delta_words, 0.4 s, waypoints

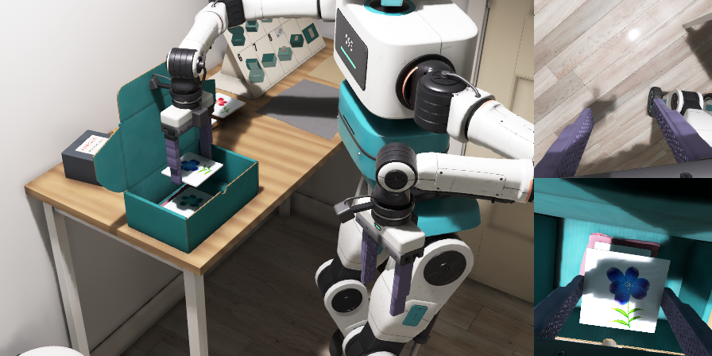R -171 990 1472, 1 100 0, 55 0 84, 99. L 198 933 1001, 0 100 0, -46 0 89, 78. Base. Camera 1106, 0 57 82, 100 0 0

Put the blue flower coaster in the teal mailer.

R left 5 down 46 near 6 tipaway 0 close 11 L right 0 B500500500
